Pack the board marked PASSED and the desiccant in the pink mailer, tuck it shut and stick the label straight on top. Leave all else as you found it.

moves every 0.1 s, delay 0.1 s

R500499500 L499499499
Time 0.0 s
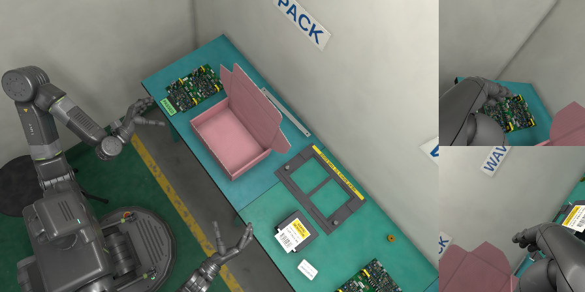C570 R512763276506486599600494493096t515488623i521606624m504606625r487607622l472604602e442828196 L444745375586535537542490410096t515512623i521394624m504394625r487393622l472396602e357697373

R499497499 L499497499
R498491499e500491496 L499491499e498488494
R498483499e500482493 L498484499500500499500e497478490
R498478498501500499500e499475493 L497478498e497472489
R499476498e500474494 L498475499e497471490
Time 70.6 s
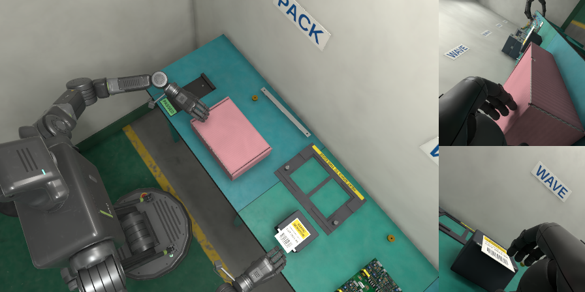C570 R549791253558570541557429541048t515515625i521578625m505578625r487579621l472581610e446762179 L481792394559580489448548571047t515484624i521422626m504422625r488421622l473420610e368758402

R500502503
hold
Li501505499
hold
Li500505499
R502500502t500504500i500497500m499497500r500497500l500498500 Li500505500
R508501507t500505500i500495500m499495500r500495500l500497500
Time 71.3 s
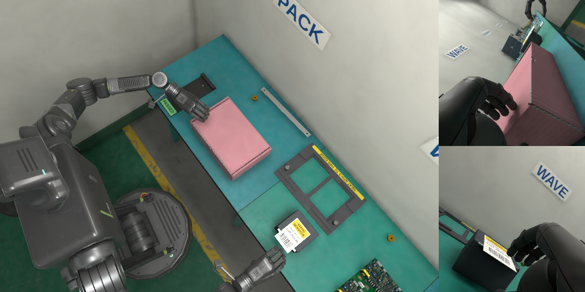C570 R549791254558570541557429541048t515515625i521578625m505578625r487579621l472581610e446762179 L481792394559580489448548571047t515484624i521422625m504422625r488421622l473420610e368758402

R514502512t500505500i500495500m500495500r500495500l500497500
R517502514t500501500i500498500m500499500r500496500l500496500
R517502513t500505499i500498500m500499500l500496500
R515501511t500502500i500498500m500498500l500499500
R513499509t500505499i500497500l500498500
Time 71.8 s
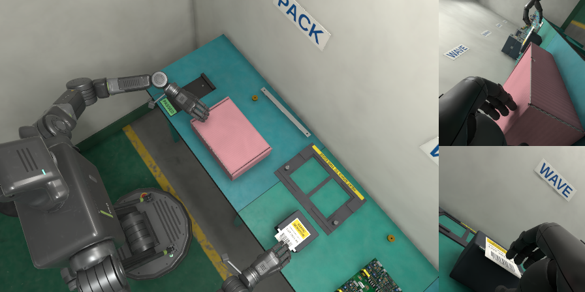C570 R556792259558570541557429541038t515521624i521573625m504574625r488573621l472576610e453764184 L481792394559580489448548571047t515484624i521422625m504422625r488421622l473420610e368758402

R511499508t501511498i500494499m500496499 Li501505500
R509499507t500499500i500499500m500499500
Ri500501500
R502499502
Rm500501500
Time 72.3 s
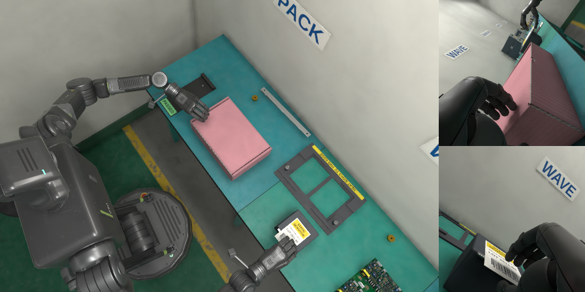C570 R561792263558570541557429541030t515525624i521570625m504570625r488572621l472574610e458765187 L481792394559580489449548571047t515484624i521422625m504422625r488421622l473420610e368758402

hold
Rt500503500i500497500m500497500r500497500l500497500
Rt500504500i500496500m500495500r500495500l500496500
Rt500504500i500496500l500496500
Rt500504500i500496500m500495500r500495500l500495500
Rt500504500i500496500m500495500r500495500l500495500
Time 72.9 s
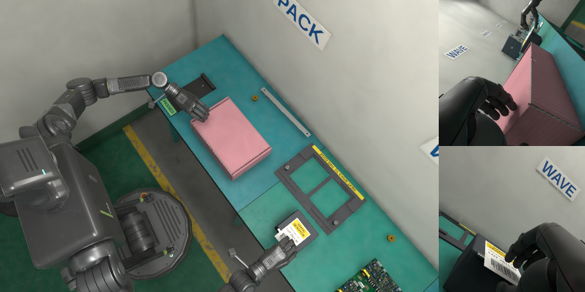C570 R561792263558570541557429541026t515526624i521567625m504567625r488568621l472570610e459765187 L481792394559580489449548571047t515484624i521422625m504422625r488421622l473420610e368758402

Ri500496500m500495500r500495500l500494500
Rt500504500i500496500m500495500r500495500l500494500
Ri500496500m500495500r500495500l500494500
Rt500504500i500496500m500495500r500495500l500494500
Rt500504500i500495500m500495500r500495500l500494500
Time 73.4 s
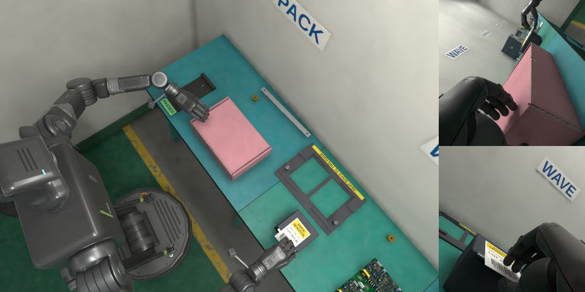C570 R561792263558570541557429541014t515531624i521561625m504559625r488560622l472561610e459765187 L481792394559580489449548571047t515484624i521422625m504422625r488421622l473420610e368758402

Rt499504500i500495500m500495500r500495500l500494499
Rt499504500i500495500m500495500r500495500l500495499
Rt500505500i500495500m500500499r500495500
Rt500501500i500495500m500500499l500499500
Rt500506498i500498499m500496498r500496500l500498500
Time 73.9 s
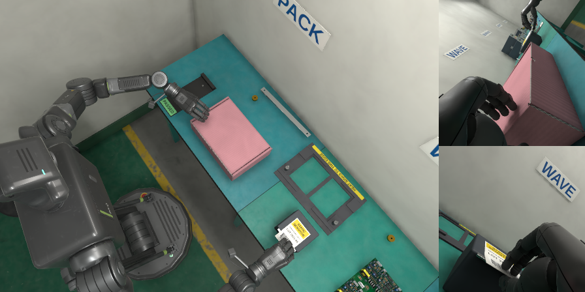C570 R561792263558570541557429541005t515534625i521555626m504555626r487553622l472553609e458765187 L481792394559580489448548571047t515484624i521422626m504422625r488421622l473420610e368758402

Rt501508497i500497498
Rr500499499l500498500
Rt501508498i500497499m501496499r500498499l500498500 Li501506499
Rr501497499
Rt500508498i499496498m501495498r501498499
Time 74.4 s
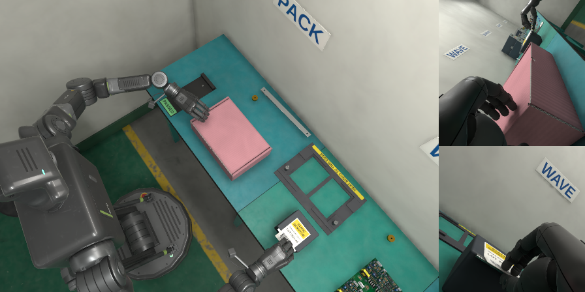C570 R561791263558570541557429541002t515537624i521553625m504554625r487551622l472551609e458765187 L481792394559580489448548571047t515484624i521421625m504422625r488421622l473420610e368758402

Rt500509497i499495498r501497499
R500501501t500510497m500494498
R500496501t500511496i500495498
R500489500i500494498m500494497r500497498
R499483499
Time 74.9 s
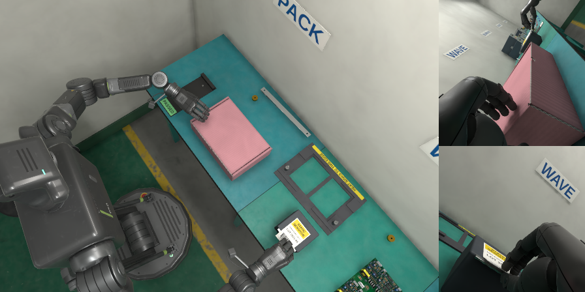C570 R561791263558570541557429541000t515539623i521553625m504553626r488551622l472550609e459764187 L481792394559580489448548571047t515484624i521422625m504422625r488421622l473420610e368758402

R497479498500500501500
R495475497t501509497i499494497m500496498r500500501 Li501506500
R493471496i499493497r500501501
R492470495
R492469494r500499500 Li501505500
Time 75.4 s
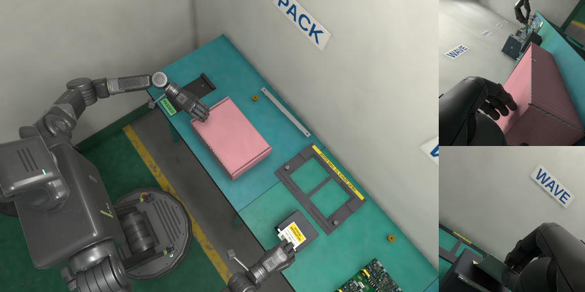C570 R559779261557571541557429541000t515541623i521552625m504551625r488548621l472550609e459758181 L481792394559580489448548571047t515484624i521422625m504422625r488421622l473420610e368758402

R492470494e500478484
R492472496
R496484498
R499495500
hold
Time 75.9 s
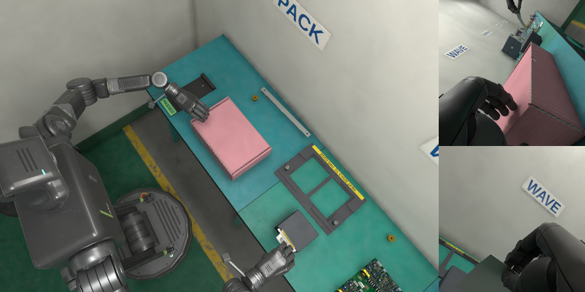C570 R555765259557571541557429542000t515541623i521552625m504551625r488548621l472550609e458749174 L481792394559580489448548571047t515484624i521422625m504422625r488421622l473420610e368758402

hold
hold
Rt501508498m501495498r500499500
R501499500
hold
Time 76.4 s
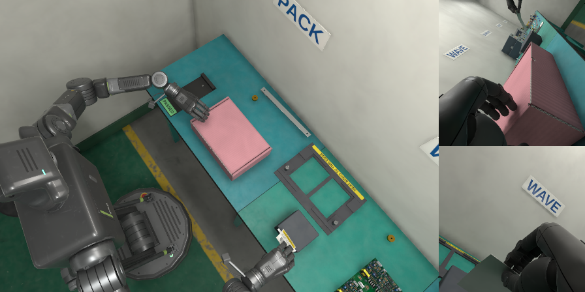C570 R555765259557571541557429541000t515541623i521552625m504551625r488547621l472550609e458749174 L481792394559580489448548571047t515484624i521422625m504422625r488421622l473420610e368758402

hold
R499500504
R491499521
R483497540
R479496549499499499500
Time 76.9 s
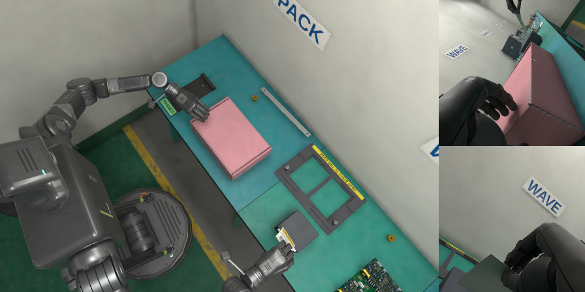C570 R554765262557571541557429541000t515541623i521552625m504551625r488547621l472550609e458751176 L481792394559580489448548571047t515484624i521422625m504422625r488421622l473420610e368758402

R478497550
R478497548499499499500
R477497548499499499500
R477497549m500494497r500499500l500499500 Li500505500
R478497548499499500500e506524542
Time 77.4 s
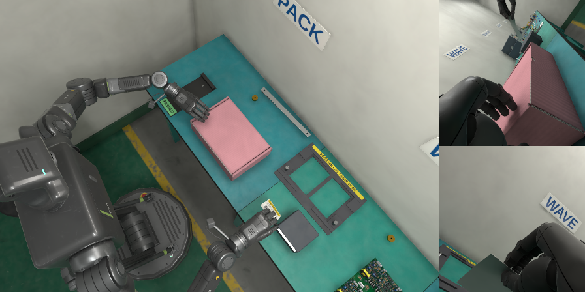C570 R542763288558570541556429543000t515541623i521552625m504551625r488547621l472550609e461768194 L481792394559580489448548571047t515484624i521422625m504422625r488421622l473420610e368758402

R479497548e506520543
R479498548499499499500e502519546
R480498547e498516548
R480499547e497514548
R481500548499499500500e495511548
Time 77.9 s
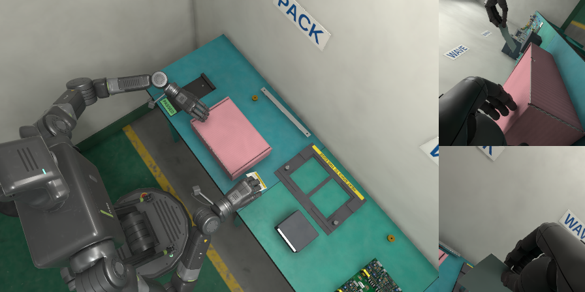C570 R530762315558571540554429545000t515540624i521552625m504550625r488546621l472549609e463780219 L481792394559580489449548571047t515484624i521421626m504422625r488421622l473420610e368758402

R482501549e493508549 Li501506499
R483501549499500499500e499502544
R483502550e511494536
R484503550500499500500e520487532
R486504549500499500500e515487534
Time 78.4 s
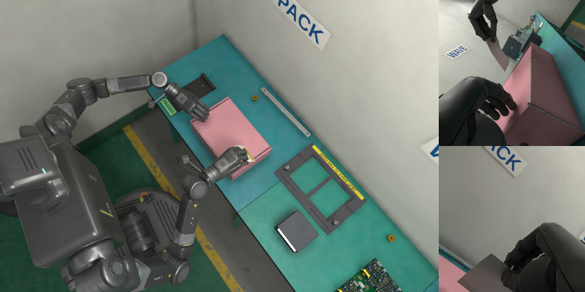C570 R520762343559571539554430547000t515540624i521552625m504550625r488546621l472549609e463782244 L481793394559580489449548571048t515484624i521421625m504422625r488421622l473420610e368758402

R486505548e502491539
R486505547500499500500
R489508536
R492512522e498495515 Li501507500
R494517508500500500500e505497501
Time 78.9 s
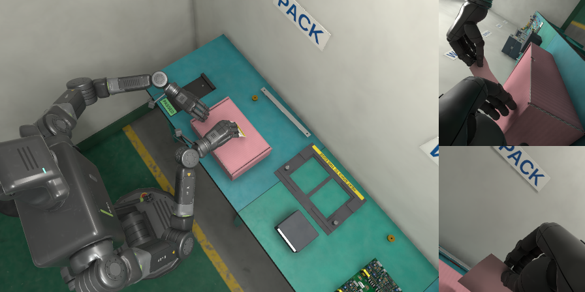C570 R513765368559571539553430548000t515540624i521552625m504550625r488546621l472549609e465777264 L481793394559580489449548571048t515484624i521420625m504422625r488421622l473420610e368758402

R496519498e502502493
R495520494e496506491 L500503499501500502500i501508499
R493519493
R492519493t500508497
R492519493
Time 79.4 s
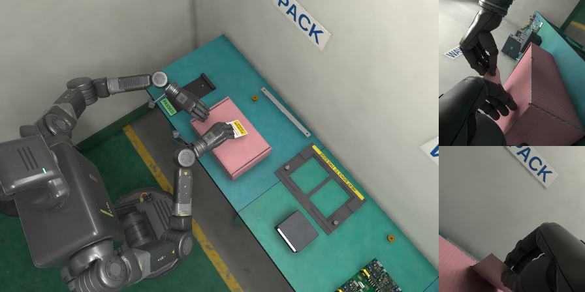C570 R509776369559571539553430548000t515540624i521552625m504550625r488546621l472549609e464779261 L481792394559580489448548571047t515484624i521422625m504422625r488421622l473420610e368758402

R492520493
R494518494 Li500508500
R497511497
hold
R500500499
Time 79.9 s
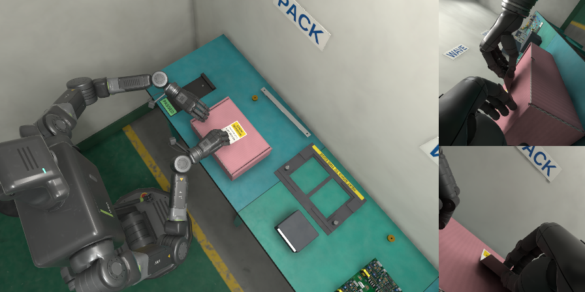C570 R506785366559571539553429548000t515540623i521552625m504550625r488546621l472549609e460782257 L481792394559580489448548571047t515484624i521421626m504422625r488421622l473420610e368758402

hold
Li501508499
hold
hold
R500499498
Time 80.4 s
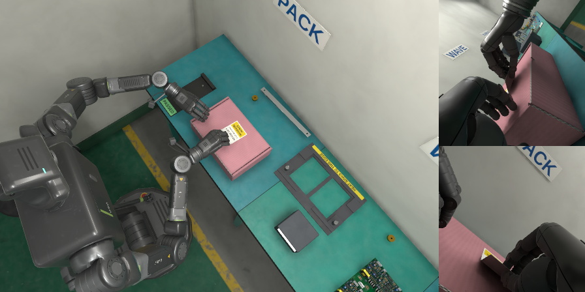C570 R506785366559571539553430548000t515540623i521552625m504550625r488546621l472549609e459782257 L481792394559580489448548571047t515484624i521422626m504422625r488421622l473420610e368758402

hold
hold
R501499499
hold
R501499499500499500500 Li501508499
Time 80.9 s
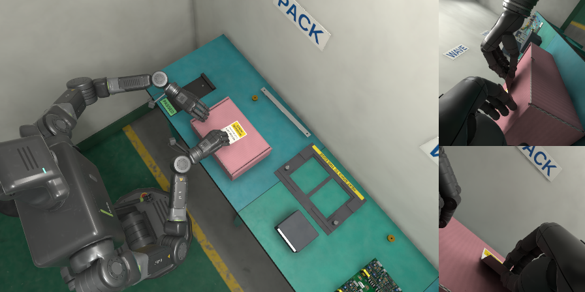C570 R506785366559571539553430548000t515540624i521552625m504550625r488546621l472549609e459782257 L481792394559580489448548571047t515484624i521421626m504422625r488421622l473420610e368758402

R501499498500498500500
R501499498500497500500
R501499498500496500500
R501499498500497500500t498508497m501494496
hold
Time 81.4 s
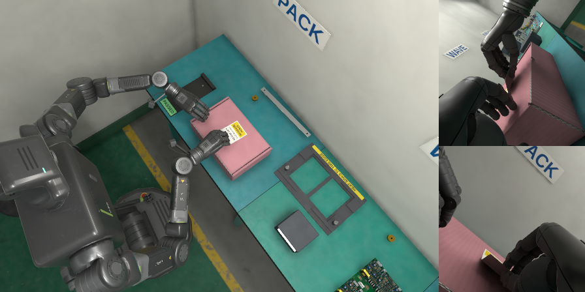C570 R506785366557571542550430550000t516540624i521552625m504550625r488546621l472549609e461782255 L481792394559580489448548571048t515484624i521421625m504422625r488421622l473420610e368758402

hold
R500500499t499505499i500497499m500497499
Rt500501500i500501500m499500500
Rt500499500m500501500r500501500l500501500
Rt500498500i500502500m500502500r500502500l500502500
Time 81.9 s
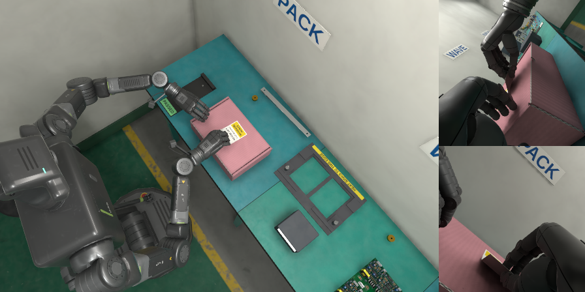C570 R506785366557571542550430550000t516539624i521553625m504550624r488546621l472549609e461782255 L481792394559580489448548571047t515484624i521421625m504422625r488421622l473420610e368758402

Rt500497500i500502500m500502500r500503500l500503500 Li500509498
Rt500497500i500503500m500503500r500504500l500504500
Rt499491500i500508500m500511500r500511501l499509500 Li500509499
Rt498490500r500516501l499511500
Rt498490500i500506501m500508501r500512500
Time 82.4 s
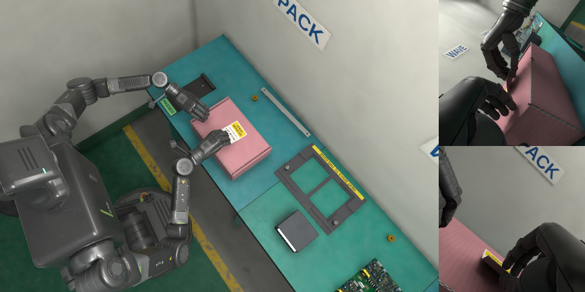C570 R506785366557571542550430550006t517535624i521557625m504555624r488552621l472554609e461782255 L481793394559580489448548571047t515484624i521422625m504422625r488421622l473420610e368758402

Rt497492500l500507500
Rt497493500
hold
Rt497496501
hold
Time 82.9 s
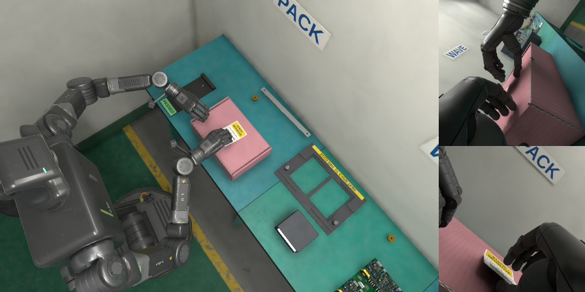C570 R506785366557571542550430550022t516526624i521563626m504563625r488563621l472565609e461782255 L481793394559580489449548571047t515484624i521421625m504422625r488421622l473420610e368758402

R500499498t497498501
Rt498500501
Rt499501500 Li501509500
R501501500
Rt500501500
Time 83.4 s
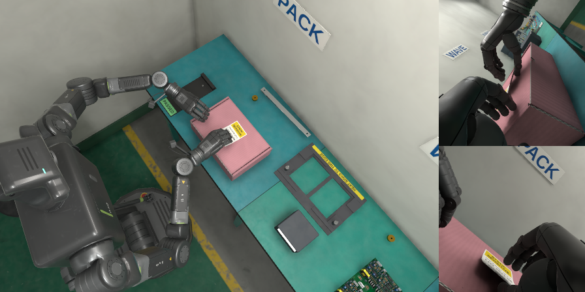C570 R506785366557571542550430550022t513526625i521563626m504563625r488563621l472565609e461782255 L481792394559580489448548571047t515484624i521422625m504422625r488421622l473420610e368758402

Rt501501500 Li501509499
Rt501501500
hold
R499499499t501501500
R493497494t501501500
R487495490t501502500
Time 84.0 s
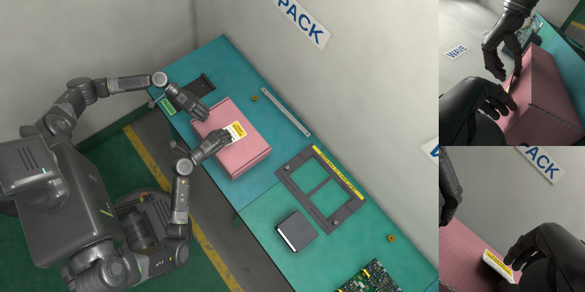C570 R505785366557571542550430550020t514528624i521563626m504563625r488564621l472565609e461782255 L481792394559580489449548571047t515484624i521422626m504422625r488421622l473420610e368758402

R489492494499501503500t501502500e499500500
R494489502497503507500
R502487512496506512500 Li501508498
R508487519495507514500e509484537
R518491523496505511500e527474532
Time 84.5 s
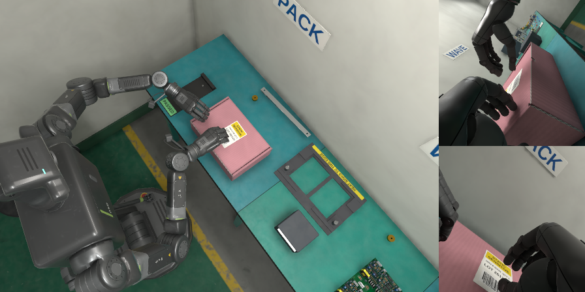C570 R502781367549579536562439550018t515530624i521563626m504563625r488564621l472565609e460781259 L481792394559580489448548571047t515484624i521422625m504422625r488421622l473420610e368758402

R530497526498503506500e538466525 Li501509499
R540503527e539462521
R542505527e533461521
R536508522e524466518
R528510517e515473515
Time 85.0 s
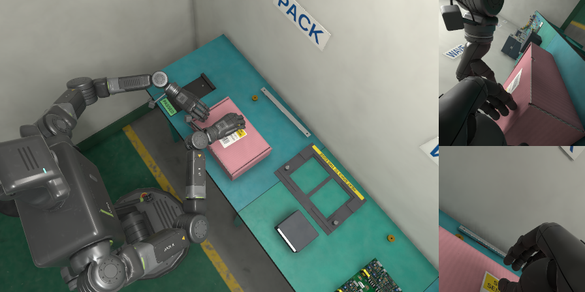C570 R520781381544584531568446549018t515530624i521563626m504563625r488564621l472565609e477763273 L481792394559580489448548571047t515484624i521421625m504422625r488421622l473420610e368758402

R515513509e509483510
R504514502e505491503
R495509494e503500496
R488505489 Li500510500
R483504488t499494501
